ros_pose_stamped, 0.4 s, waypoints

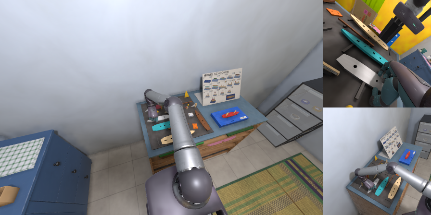R 607 22 6, -2 0 -100, -100 0 2, 21, tips 17 21 107, 17 71 107, 6 44 69, -9 40 62, -21 40 55. Base. Head -16 47. Camera 37 132 812, 64 -19 -74, -27 -96 0
pose: {position: {x: 0.6072, y: 0.0215, z: 0.0064}, orientation: {x: 0.708, y: -0.706, z: -0.010, w: 0.007}}
gripper: {position: 0.0212}
thumb: {thumb_x: 0.0165, thumb_y: 0.0210, thumb_z: 0.1070}
index: {index_x: 0.0168, index_y: 0.0708, index_z: 0.1075}
middle: {middle_x: 0.0063, middle_y: 0.0436, middle_z: 0.0694}
ring: {ring_x: -0.0095, ring_y: 0.0401, ring_z: 0.0616}
little: {little_x: -0.0207, little_y: 0.0398, little_z: 0.0555}
base: {forward: 0.0000, left: 0.0000, turn_left: 0.000}
head: {pan: -0.278, tilt: 0.826}

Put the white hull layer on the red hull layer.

pose: {position: {x: 0.6070, y: 0.0213, z: 0.0181}, orientation: {x: 0.708, y: -0.706, z: -0.010, w: 0.007}}
gripper: {position: 0.0057}
thumb: {thumb_x: 0.0176, thumb_y: 0.0369, thumb_z: 0.1019}
index: {index_x: 0.0191, index_y: 0.0571, index_z: 0.1027}
middle: {middle_x: 0.0063, middle_y: 0.0436, middle_z: 0.0650}
ring: {ring_x: -0.0095, ring_y: 0.0401, ring_z: 0.0587}
little: {little_x: -0.0209, little_y: 0.0402, little_z: 0.0525}
